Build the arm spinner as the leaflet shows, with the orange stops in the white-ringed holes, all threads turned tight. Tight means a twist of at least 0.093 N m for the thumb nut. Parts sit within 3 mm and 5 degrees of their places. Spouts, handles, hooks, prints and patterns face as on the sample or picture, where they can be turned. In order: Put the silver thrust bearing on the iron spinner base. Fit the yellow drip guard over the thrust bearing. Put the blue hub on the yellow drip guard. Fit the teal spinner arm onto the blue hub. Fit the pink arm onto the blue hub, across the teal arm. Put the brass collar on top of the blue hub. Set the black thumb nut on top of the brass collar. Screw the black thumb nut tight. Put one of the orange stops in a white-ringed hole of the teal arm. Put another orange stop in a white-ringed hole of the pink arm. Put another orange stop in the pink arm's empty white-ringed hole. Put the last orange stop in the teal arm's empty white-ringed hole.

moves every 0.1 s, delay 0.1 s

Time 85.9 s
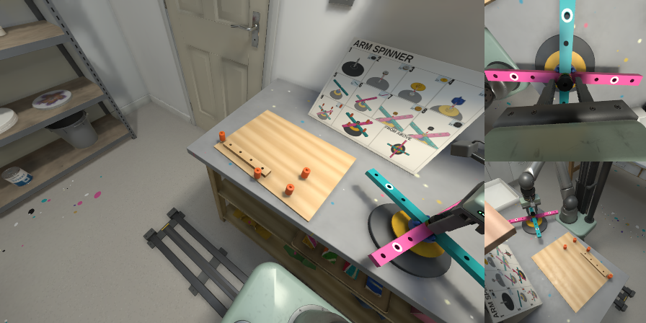C552 R606598284500600500580500560040e582532197

R500500500500446500500e542529494
R500500500500446500500
R500500500500446500500e539532500
R500500500500446500500
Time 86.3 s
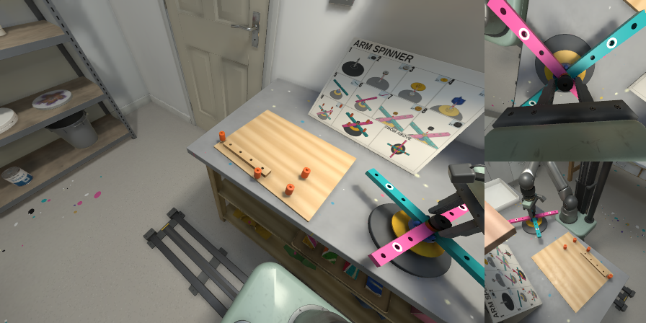C552 R606598284500600500509500600040e600545194

R500500500500446500500e536533506
R500500500500446499500
R500501500500450500500e518519506
R500500500500469500500
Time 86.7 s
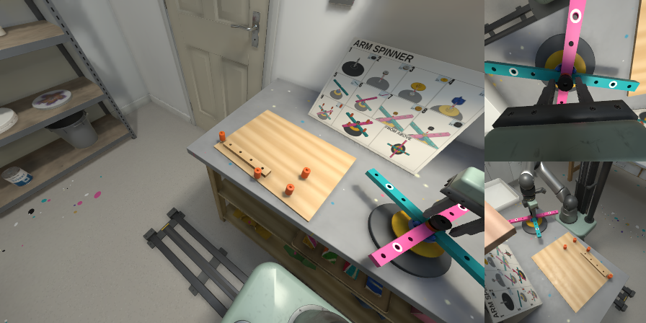C552 R606598284500600501433500574040e616559196

hold
R500500500500499500500
R499500500500500500485
hold
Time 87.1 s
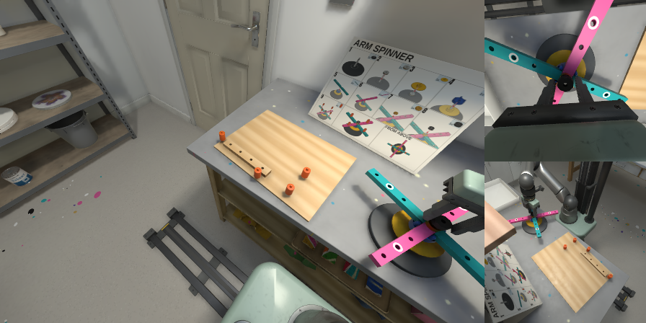C552 R606598284500600500420500561034e618561197

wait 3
R500500500500501500490
hold
hold
R500500500500523500500
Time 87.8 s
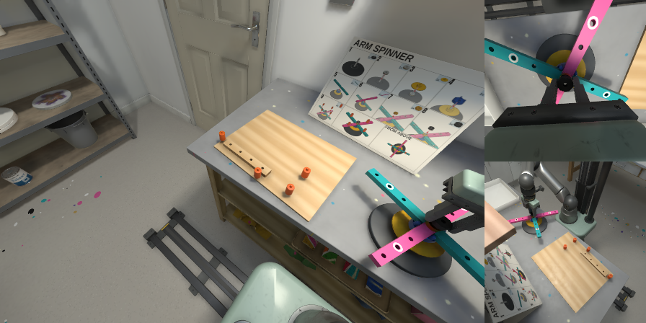C552 R606598284500600500421500561030e618561197

R500500500500546500500
R500500500500554500500e465466492
R500500500500555500500
R500500500500554500500
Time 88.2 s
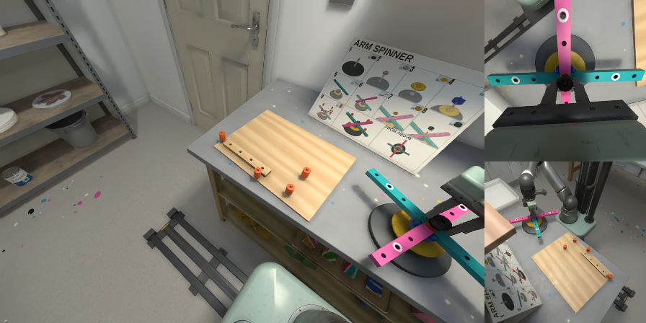C552 R606598284500600500465500594030e607551194

R500500500500554500500e461470502
R500500500500554500500
R500500500500554500500
R500500500500554500500e460477511
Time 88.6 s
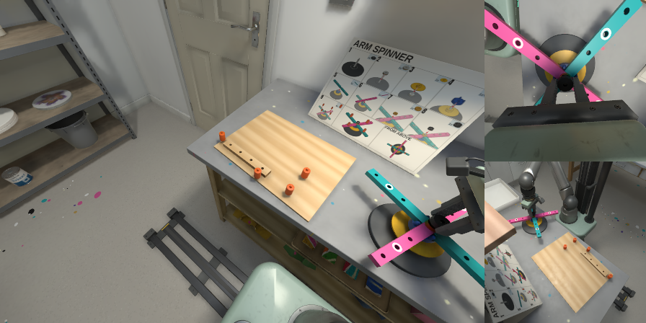C552 R606598284500600500547500588030e589537195

R500500500500554500500
R500500501500554500500
R500500501500555500500e467485516
R500500501500554500500
